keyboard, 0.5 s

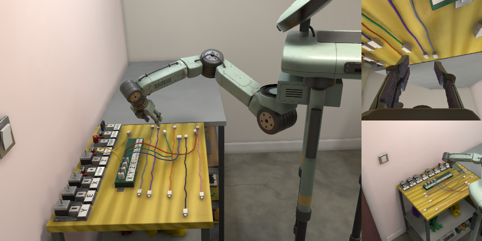R -157 670 1478, 24 77 59, -92 -1 39, 50. Base. Camera 754, -2 42 91, 100 5 0

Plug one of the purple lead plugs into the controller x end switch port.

> d15 f14 w43 i9 q20 l3
